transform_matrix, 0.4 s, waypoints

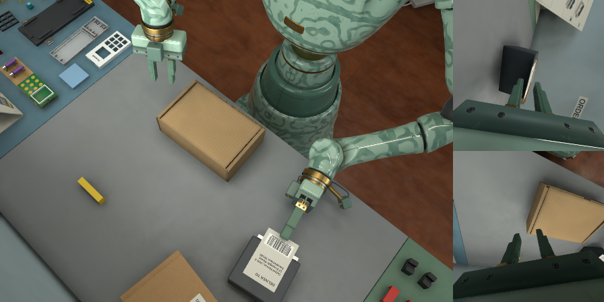R 469 -151 161, 22 13 -97, -51 86 0, 32. L 560 297 78, 97 15 -18, 17 3 98, 22. Base. Camera 792 313 935, -32 -26 -91, -65 76 1
right matrix: -0.833 -0.507 0.224 0.469 -0.488 0.862 0.135 -0.151 -0.262 0.003 -0.965 0.161; gripper: 0.032
left matrix: -0.152 0.174 0.973 0.560 0.988 0.032 0.148 0.297 -0.005 0.984 -0.177 0.078; gripper: 0.022
base: 0.000 0.000 0.000

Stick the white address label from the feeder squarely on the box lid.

right matrix: -0.826 -0.515 0.229 0.468 -0.498 0.857 0.133 -0.150 -0.265 -0.004 -0.964 0.161
left matrix: -0.151 0.177 0.972 0.567 0.988 0.033 0.148 0.297 -0.006 0.984 -0.180 0.079
